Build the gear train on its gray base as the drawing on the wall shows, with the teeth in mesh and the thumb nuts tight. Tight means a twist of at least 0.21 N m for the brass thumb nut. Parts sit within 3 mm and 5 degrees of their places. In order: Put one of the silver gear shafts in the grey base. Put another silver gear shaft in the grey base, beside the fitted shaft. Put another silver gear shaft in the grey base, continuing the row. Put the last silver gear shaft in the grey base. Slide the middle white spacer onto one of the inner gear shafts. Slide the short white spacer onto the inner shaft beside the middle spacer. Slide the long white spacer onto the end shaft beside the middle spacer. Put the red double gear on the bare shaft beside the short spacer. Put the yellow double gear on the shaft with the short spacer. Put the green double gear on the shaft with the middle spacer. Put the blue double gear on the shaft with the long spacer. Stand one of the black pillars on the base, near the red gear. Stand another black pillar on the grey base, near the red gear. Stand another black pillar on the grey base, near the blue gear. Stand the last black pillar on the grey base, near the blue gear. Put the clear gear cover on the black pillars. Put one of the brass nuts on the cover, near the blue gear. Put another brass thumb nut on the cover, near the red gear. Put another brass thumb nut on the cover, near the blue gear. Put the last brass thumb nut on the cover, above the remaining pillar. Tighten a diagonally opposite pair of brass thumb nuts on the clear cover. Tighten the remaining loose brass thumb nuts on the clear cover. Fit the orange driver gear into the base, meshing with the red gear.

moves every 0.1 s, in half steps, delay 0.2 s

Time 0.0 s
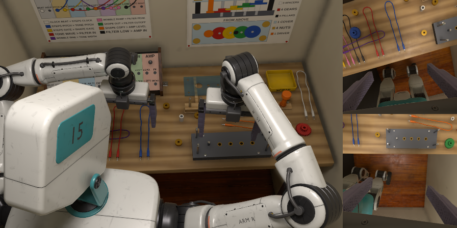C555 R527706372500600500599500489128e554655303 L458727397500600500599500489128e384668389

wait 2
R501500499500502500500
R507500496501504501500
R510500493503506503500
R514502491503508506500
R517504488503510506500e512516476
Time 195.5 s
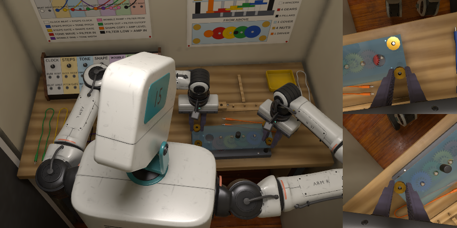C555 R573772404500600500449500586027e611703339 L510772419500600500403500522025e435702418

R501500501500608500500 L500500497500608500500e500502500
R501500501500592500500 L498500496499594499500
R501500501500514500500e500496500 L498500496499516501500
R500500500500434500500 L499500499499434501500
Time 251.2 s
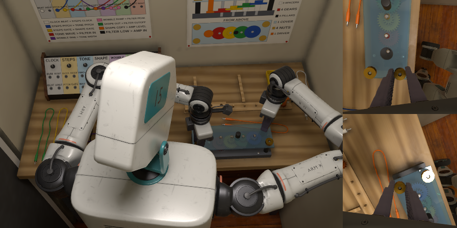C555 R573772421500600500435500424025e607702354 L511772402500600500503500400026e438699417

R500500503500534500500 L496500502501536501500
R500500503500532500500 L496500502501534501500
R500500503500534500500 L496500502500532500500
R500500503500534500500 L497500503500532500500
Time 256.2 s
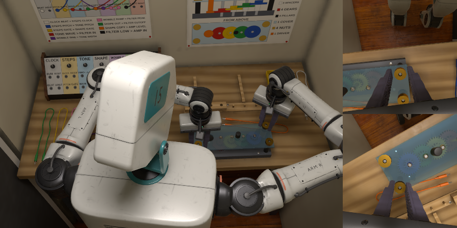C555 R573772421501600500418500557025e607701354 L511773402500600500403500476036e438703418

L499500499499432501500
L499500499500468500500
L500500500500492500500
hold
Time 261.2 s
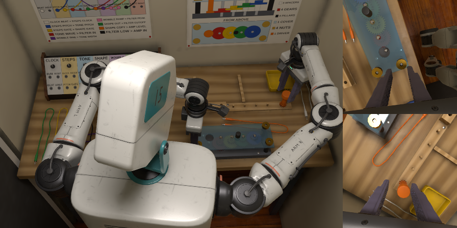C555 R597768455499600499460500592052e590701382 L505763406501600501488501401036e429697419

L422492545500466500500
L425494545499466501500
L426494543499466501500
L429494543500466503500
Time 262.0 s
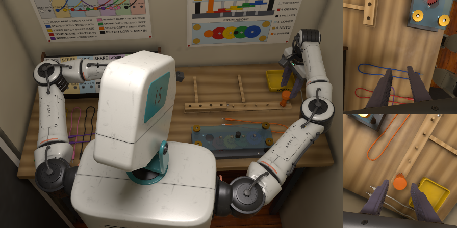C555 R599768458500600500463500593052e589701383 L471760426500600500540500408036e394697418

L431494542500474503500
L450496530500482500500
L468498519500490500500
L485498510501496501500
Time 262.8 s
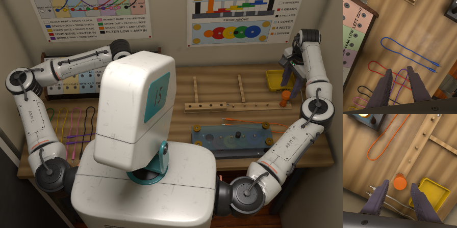C555 R599768458500600500463500593052e589701383 L452758437500600500561500421036e381698413

R501512501500508500500
R501524501500510500500
R499530501500510500500
R500526500
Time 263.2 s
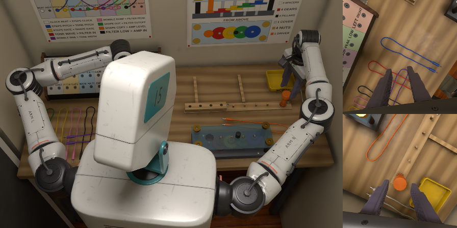C555 R599770458500600500467500594052e589702384 L452758437500600500561500421036e381698413

R500518500500502500500
R501510501
hold
hold
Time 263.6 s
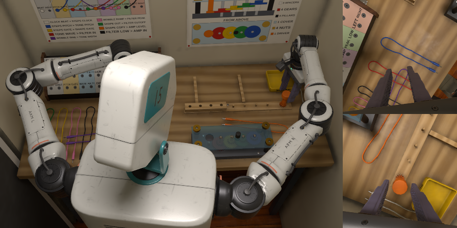C555 R599775458500600500470500596052e589704384 L452758437500600500561500421036e381698413

R499500499500500500460
R500500500500500500460
R500498500500500500460
R500500500
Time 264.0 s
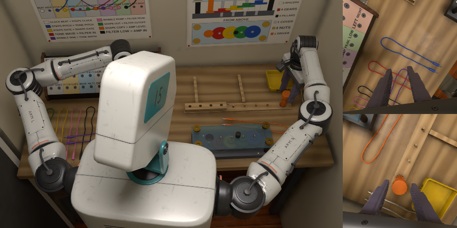C555 R599776458500600500470500596052e589704384 L452758437500600500561500421036e381698413

R500500500500500500460
R500500500500500500490
R500500500500500500490
R500500500500500500490
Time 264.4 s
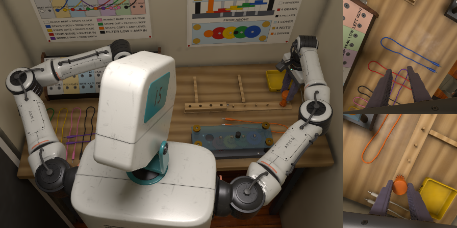C555 R599775458500600500470500595034e589704384 L452758437500600500561500421036e381698413

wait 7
R500482500
R499462499
R488448492
R474444484
R449452469
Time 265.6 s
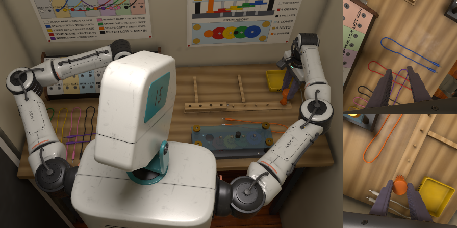C555 R599770458500600500470500596033e589701383 L452758437500600500561500421036e381698413

R428464454500502500500
R418476447e528480461
R413482446e520480467
R413484446
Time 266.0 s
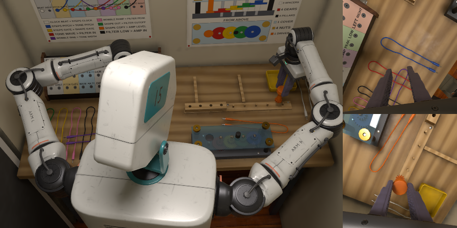C555 R586760450501600501471499596033e596696374 L452758437500600500561500421036e381698413

R413486446
R413486446
R413484446
R413484446497502503500
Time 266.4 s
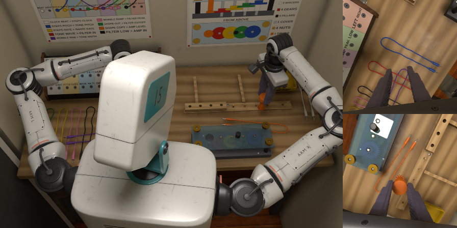C555 R567757438501600501471499596033e598693369 L452758437500600500561500421036e381698413

R412486448
R412486448
R412486448e481474515
R415486448e478474518
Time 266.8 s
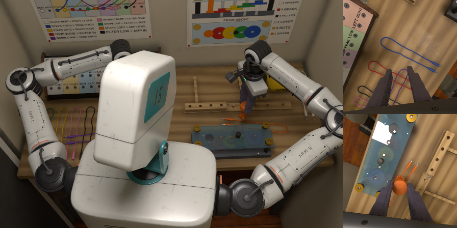C555 R548753427500600501472500596033e597690370 L452758437500600500561500421036e381698413

R415490448e477480522 L500500500
R422502452
R435514461
R460522476499502501500
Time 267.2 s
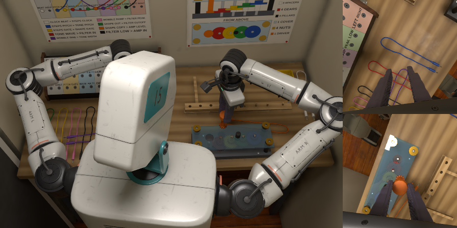C555 R529751415500600500472500596033e591685375 L452758437500600500561500421036e381698413

R483522489
R496514496
hold
hold
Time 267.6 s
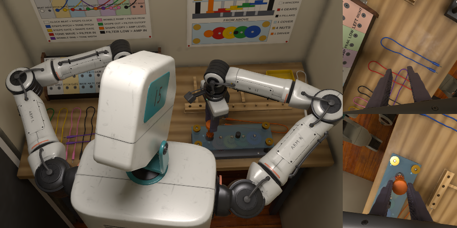C555 R522755411500600500473500596033e589686378 L452758437500600500561500421036e381698413

hold
R500508503500498500500
R500518503
R501526501
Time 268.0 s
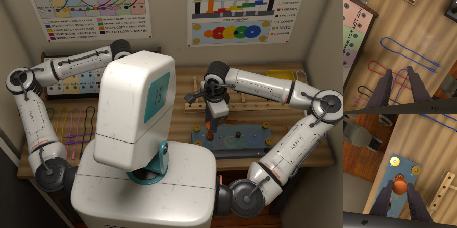C555 R522756411500600500472500596033e589686378 L452758437500600500561500421036e381698413

R500530500
R501544501
R504560501
R509566505499500499490
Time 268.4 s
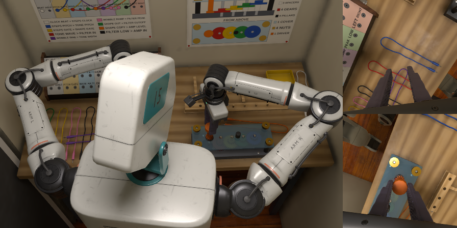C555 R521758410499600501472499596035e590688379 L452758437500600501561501421036e381698413

R509562505499500499490
R509556505499500499490
R509556505
R512548508498500496500
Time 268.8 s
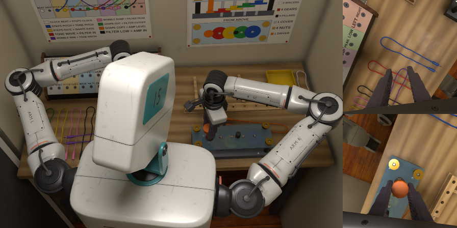C555 R520765410498600501472499596035e590691379 L452758437500600501561500421036e381698413

hold
hold
hold
hold
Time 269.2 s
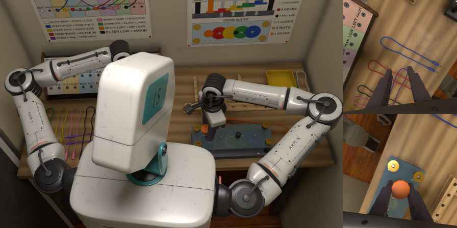C555 R520767410498600501471499596034e590692380 L452758437500600501561500421036e381698413

R514532505
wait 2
R514520505
R514506505
R511486505e498484496
R504468504
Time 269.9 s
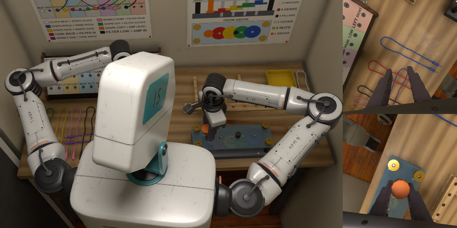C555 R521767410499600500471500596034e590691380 L452758437500600500561500421036e381698413

R499454501
R500456500
R501466501
R500476500
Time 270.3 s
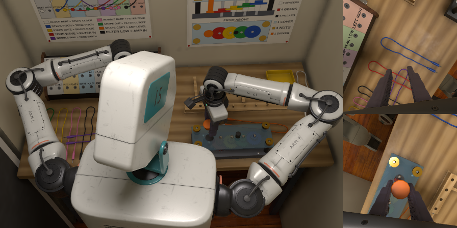C555 R522758411500600500471500596034e589687378 L452758437500600500561500421036e381698413

R499488499
hold
hold
R502508521499500504500
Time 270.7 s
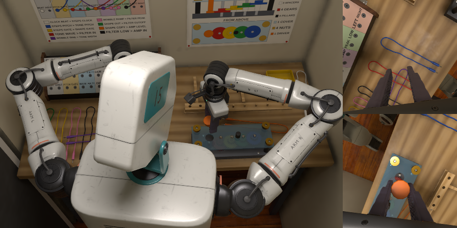C555 R522755411500600500472500596034e589686378 L452758437500600500561500421036e381698413

R504516542497500509500
R505524565496502516500
R504530581495500520500
R502536574495500520500
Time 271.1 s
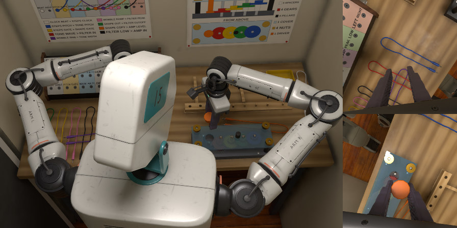C555 R522758419493600498472500596034e589690380 L452758437500600500561500421036e381698413

R500544558498500520500
R499554542498500520500
R500564530496500519500
R499570518498500514500
